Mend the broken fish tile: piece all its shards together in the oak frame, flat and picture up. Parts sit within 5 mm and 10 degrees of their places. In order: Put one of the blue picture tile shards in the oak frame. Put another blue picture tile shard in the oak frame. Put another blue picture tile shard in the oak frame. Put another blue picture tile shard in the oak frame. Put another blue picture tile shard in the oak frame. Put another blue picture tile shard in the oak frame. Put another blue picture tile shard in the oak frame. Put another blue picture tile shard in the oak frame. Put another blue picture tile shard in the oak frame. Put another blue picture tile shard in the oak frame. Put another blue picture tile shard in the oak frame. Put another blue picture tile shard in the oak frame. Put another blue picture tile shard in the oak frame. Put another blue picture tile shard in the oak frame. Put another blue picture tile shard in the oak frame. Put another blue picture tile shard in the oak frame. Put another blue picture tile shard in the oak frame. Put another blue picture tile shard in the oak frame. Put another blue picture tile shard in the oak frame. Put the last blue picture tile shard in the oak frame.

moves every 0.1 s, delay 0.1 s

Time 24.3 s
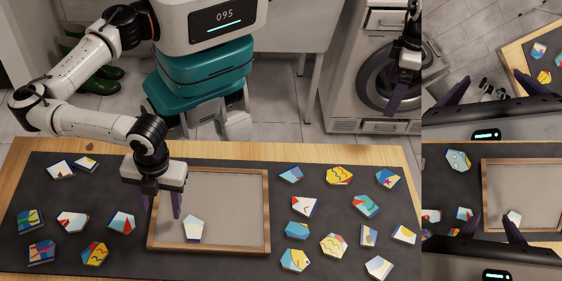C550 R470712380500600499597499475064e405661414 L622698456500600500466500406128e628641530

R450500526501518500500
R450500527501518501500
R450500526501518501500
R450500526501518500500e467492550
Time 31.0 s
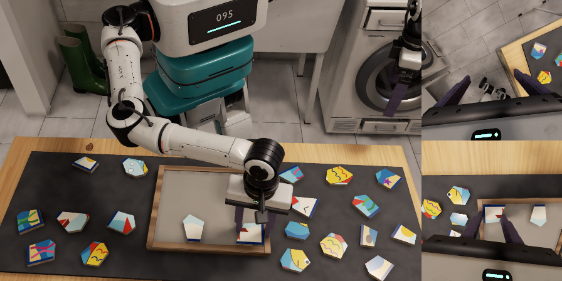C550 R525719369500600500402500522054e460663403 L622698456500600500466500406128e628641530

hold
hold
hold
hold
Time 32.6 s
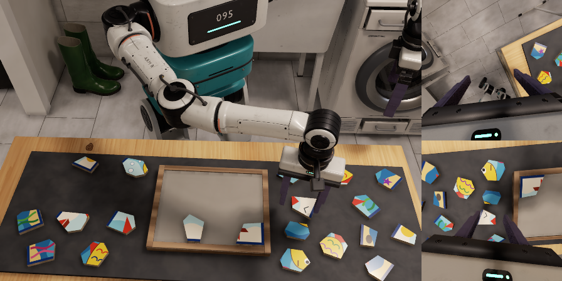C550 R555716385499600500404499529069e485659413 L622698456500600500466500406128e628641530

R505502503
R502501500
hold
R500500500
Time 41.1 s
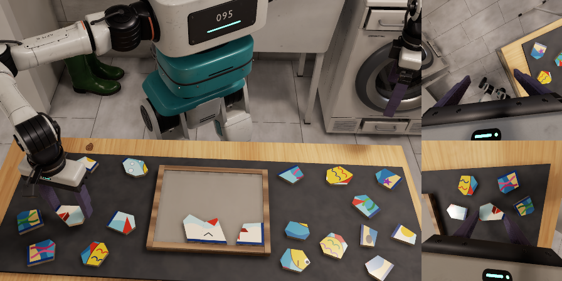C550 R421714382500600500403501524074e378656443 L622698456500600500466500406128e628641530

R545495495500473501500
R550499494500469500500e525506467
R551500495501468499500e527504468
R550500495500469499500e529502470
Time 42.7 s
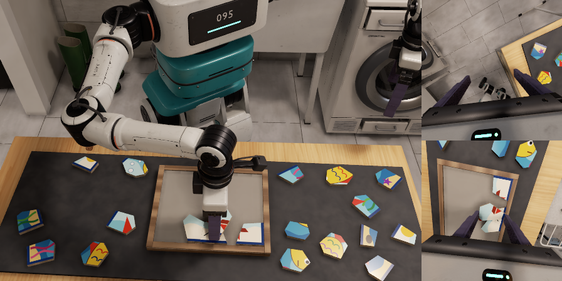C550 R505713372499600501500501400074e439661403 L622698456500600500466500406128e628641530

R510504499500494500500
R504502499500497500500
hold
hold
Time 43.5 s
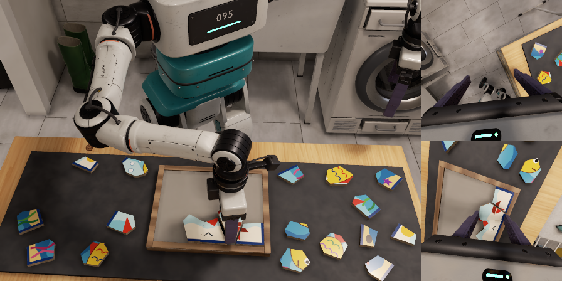C550 R511716372500600500510500401074e443662402 L622698456500600500466500406128e628641530

R500505497
R500502495
R500501497
R500500499500500500510
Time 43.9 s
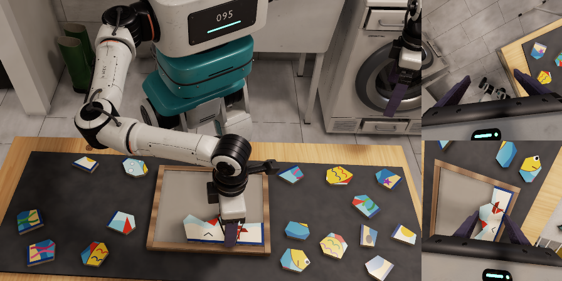C550 R510718370500600500510500400074e444663402 L622698456500600500466500406128e628641530

R499500500500501500504
hold
R500500500
R500499500 L500500501500501500500
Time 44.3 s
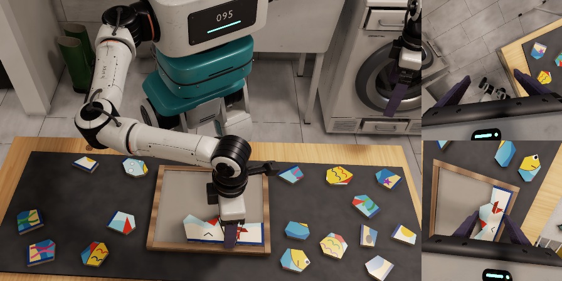C550 R510718370500600500509500400084e444663402 L622698456500600500466500406128e628641530

R500495500 L503502505500507500500
R499490500500499500500 L506505511500514500500
R494485502 L508508517500522500500
R487482504500498500500 L510511522500528500500
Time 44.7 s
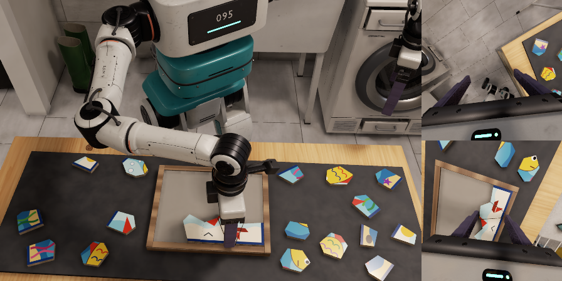C550 R510716370500600500509500400078e444662402 L624700459500600500456500410128e628642533

R475485506500497500500 L512511524500531500500
R465491508500496500500 L512511524500531500500
R457496510500494500500 L511512524500531500500
R454499511501494500500 L511513523500530500500
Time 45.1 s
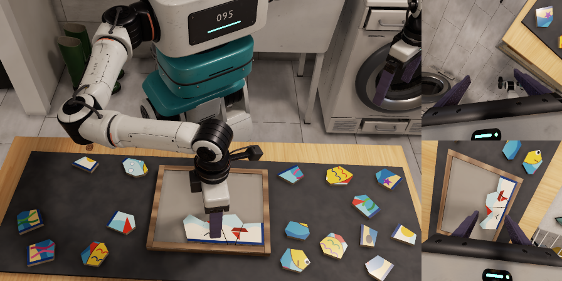C550 R500709373500600499514499401078e433660403 L629704469500600500421500439128e629647543

R457500511501495500500 L510512521501527500500
R464501509501495501500 L509510518501523500500
R474500507501496501500 L507508513500517500500
R483500505 L505506508500511500500
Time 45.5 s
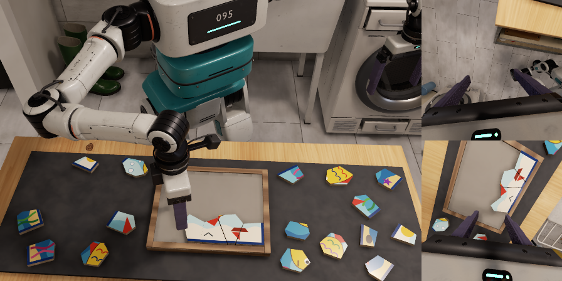C550 R481709378500600499522499403078e415661409 L633710478500600500403500477128e628652552

R491501502500499500500 L502504504500506500500
R496501500 L501502502500503500500
hold
L500500500
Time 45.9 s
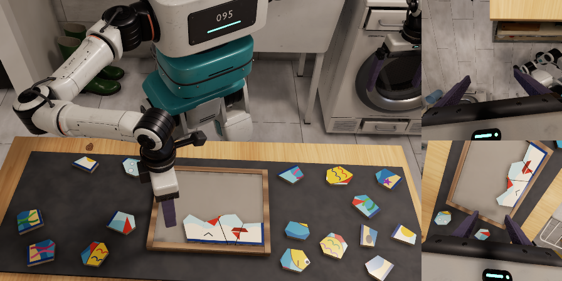C550 R476709379501600499525499403078e411661411 L635712481500600500401500489128e628653555

hold
hold
B500500497
B500500489
B500500477
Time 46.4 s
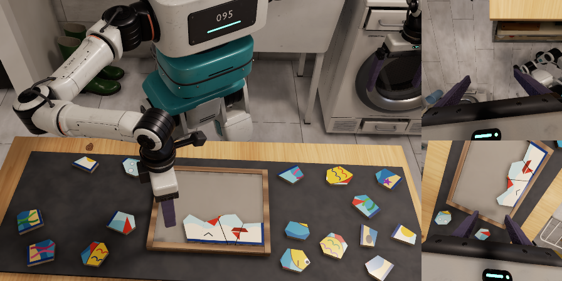C550 R476709379500600500524500403078e410661411 L635712480500600500401500489128e628653555

R498500500 L499500499 B500500465
B500500454
L499500499 B500500445
B500500437
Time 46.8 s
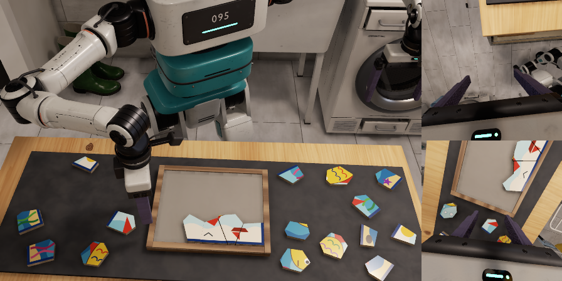C550 R461709382500600499514499401078e399661420 L630712466500600500400500499128e631653541

L500500499 B500500431
R499500500 B500500428
B500500426
B500500426
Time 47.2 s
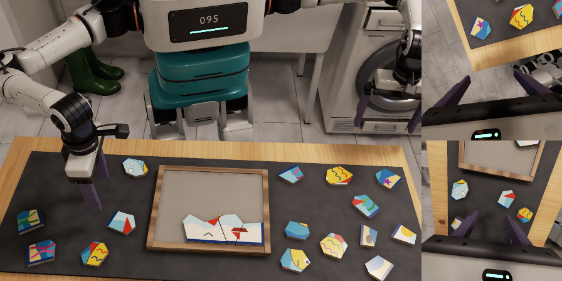C550 R433709391500600499493499400078e381661442 L615712438500600500402500520128e632653511

B500500428
B500500433
B500500439
R501500500501500500500 B500500447
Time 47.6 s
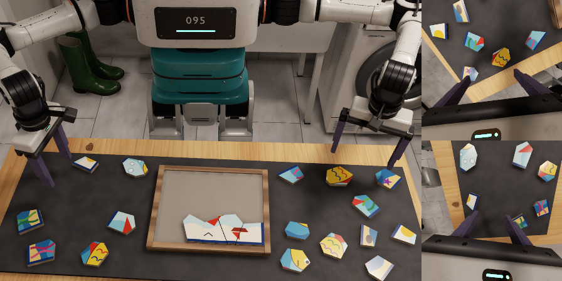C550 R406709408500600499471499404078e366661470 L594712413500600500409500542128e627653480

B500500456
B500500467
L501500501 B500500478
B500500490
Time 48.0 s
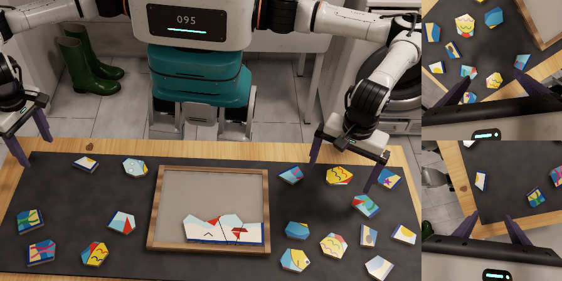C550 R391709422500600500458500409078e361661488 L578712400500600500416500554128e620653462

R501500499
L501500500
hold
hold
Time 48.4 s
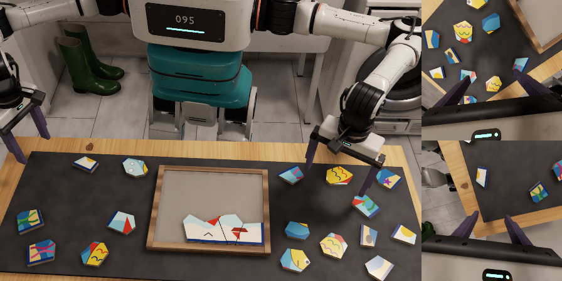C550 R390709423500600500456500410078e360661490 L576712399500600500417500555128e619653460

L511501493500500500460
L524503484500500500460
L536505474500500500460
L545505467500500500460
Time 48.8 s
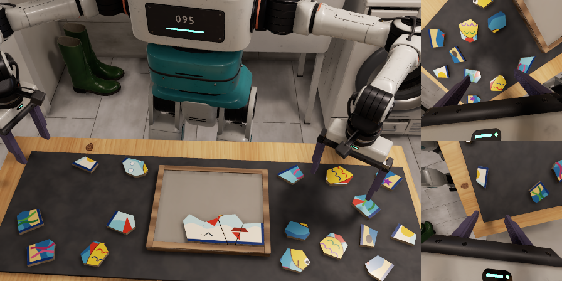C550 R390709423500600500456500410078e360661490 L582712395500600500417500555120e619653460

L549506465500500499460
L549506466499500499470
L545506470
L538505474
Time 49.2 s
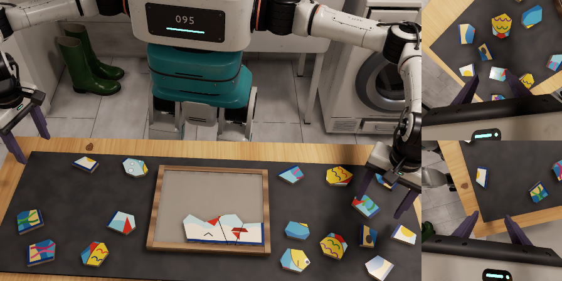C550 R390709423500600500456500410078e360661490 L602715380499600501417499555067e615653454

L527504481
L518503487
L510502492
L505501496
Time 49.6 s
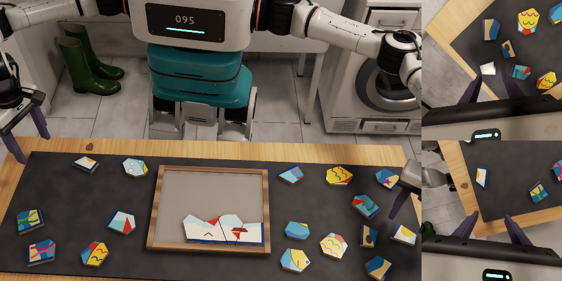C550 R390709423500600500456500410078e360661490 L615717371499600500417499555058e610653446

hold
hold
hold
L498502498
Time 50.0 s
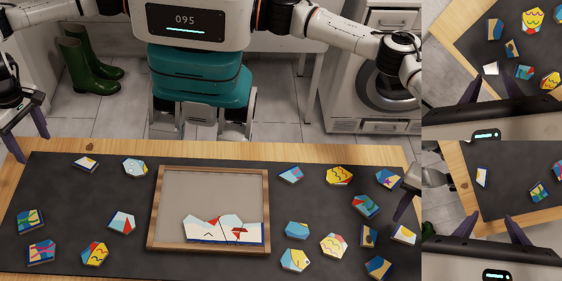C550 R390709423500600500456500410078e360661490 L616717370500600500417500555058e609653445

L497505497e497496496
L498512498e499500499
L500516499500499500500
L501514501
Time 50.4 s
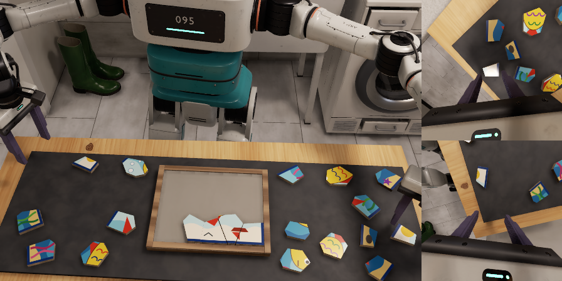C550 R390709423500600500456500410078e360661490 L615720369500600500417500556058e609653445

L500508500500500500481
hold
hold
hold
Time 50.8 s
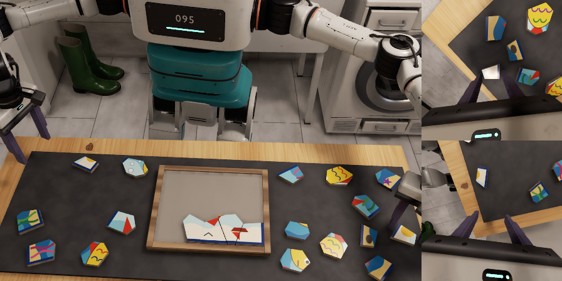C550 R390709423500600500456500410078e360661490 L615724370500600500417500555058e609654444

hold
hold
L500498500
L500491500500500500490
L499482500
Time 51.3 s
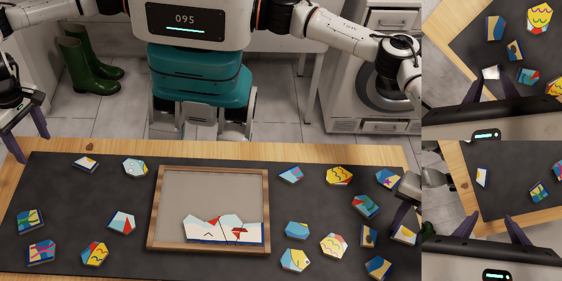C550 R390709423500600500456500410078e360661490 L615724370500600500417500555047e609654444

L492476500500496500500
L483475500500492500500
L469481499500486500500
L456489499500480500500
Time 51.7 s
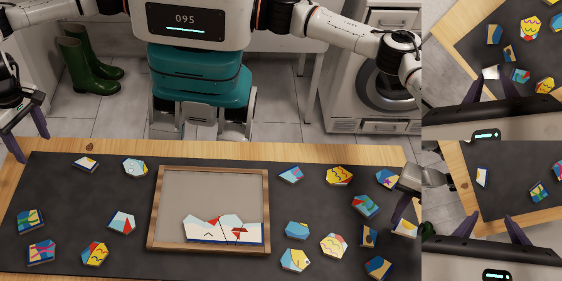C550 R390709423500600500456500410078e360661490 L612714370500600500413500550047e609651445

L447495499501476500500
L442499499501473501500
L440500499500472501500e488494488
L441500499500472501500
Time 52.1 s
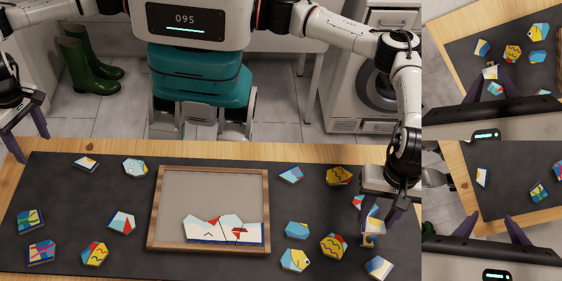C550 R390709423500600500456500410078e360661490 L589711369501600500401501516047e606650442

L441499499500472501500
L440500498500471500500
L440500498500471500500
L440500499500472501500
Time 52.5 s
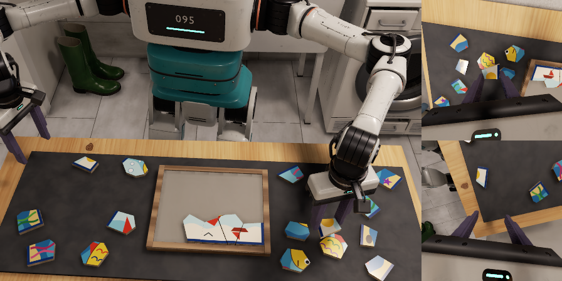C550 R390709423500600500456500410078e360661490 L562711369501600500404501473047e598647435

L440500499500472501500e469492482
L441500499500472500500e465492482
L441499498500472500500
L440500498500472500500
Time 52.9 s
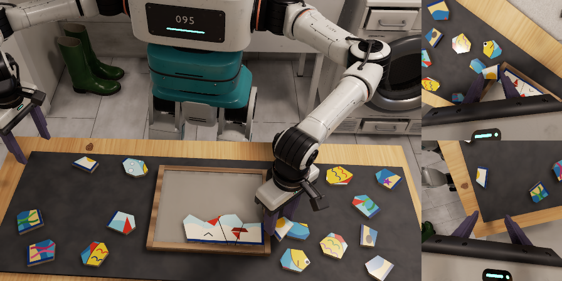C550 R390709423500600500456500410078e360661489 L535711369501600500424501435047e583645426

L440500499499472500500
L441500499499472500500
L441501498499472501500
L442503498500472501500
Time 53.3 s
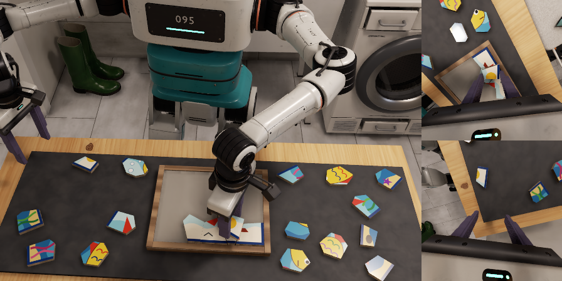C550 R390709423500600500456500410078e360661489 L509711369501600500459501409047e563644420

L448504499500475500500
L456506499499479500500
L468507499499485500500
L480506499499490501500
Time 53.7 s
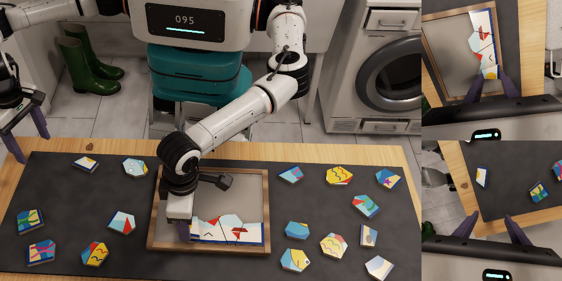C550 R389709423500600500456500410078e360661490 L485713368500600501496501400047e540646419

L489504499499495501500
L495502500500498500500
L498501500
hold
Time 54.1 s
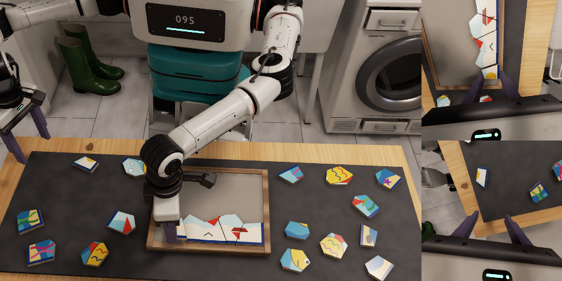C550 R390709423500600500456500410078e360661490 L479715368500600500506500400047e533648420

hold
L500501501
L499504503
L500506502
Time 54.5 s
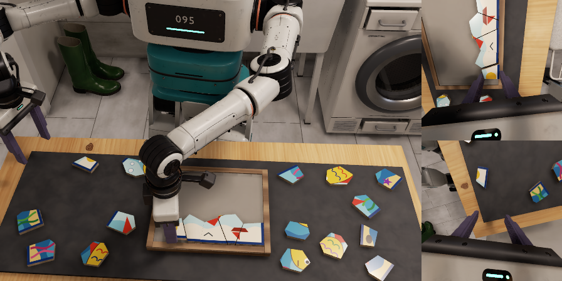C550 R390709423500600500456500410078e360661490 L479715368500600500506500400047e533648420

L501506500
L502504499
L502503499
L501503500
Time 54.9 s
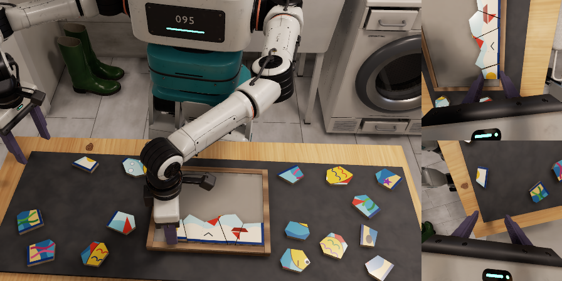C550 R390709423500600500456500410078e360661490 L479718369500600500506500400047e534649420

L501504500500501500510
L500503500500501500505
hold
hold
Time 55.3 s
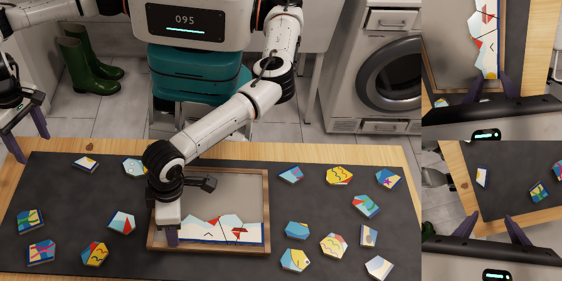C550 R390709423500600500456500410078e360661490 L480719369500600500505500400054e535649420

hold
hold
L500499500
L500495500
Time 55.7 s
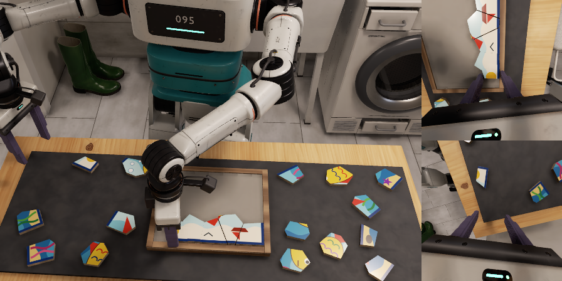C550 R390709423500600500456500410078e360661490 L479719369500600500505500400052e535649420

L501491501500500500523
L507488504500501500500
L516487507500504500500
L529490511500508500500
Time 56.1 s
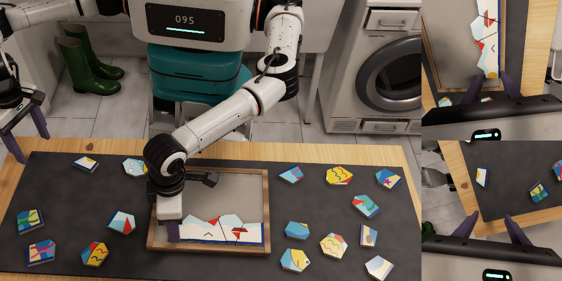C550 R389709423500600500456500410078e360661490 L482715370500600500504500400052e537647419

L541494517500511500500
L550497521500512500500
L554499523501514500500
L556500524501515500500e559496515
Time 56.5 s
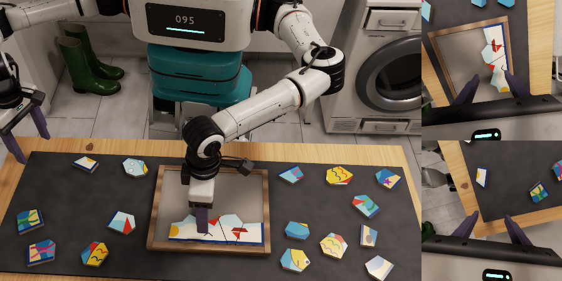C550 R390709423500600500456500410078e360661490 L501712378500600499487499401075e560643420

L556501525501515500500
L556500525501514500500
L556500524502514499500
L556501524502515499500
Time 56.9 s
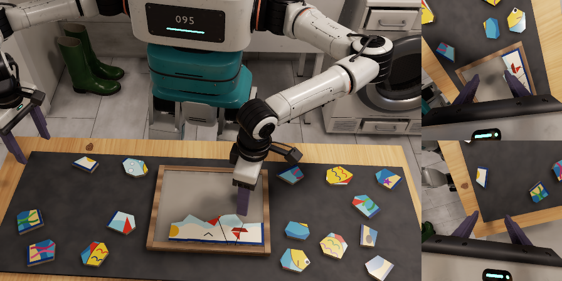C550 R390709423500600500456500410078e360661490 L526712388499600499465499406075e586643428

L556501525501515499500
L557500524501515499500
L556500524501515499500
L556502524501514499500
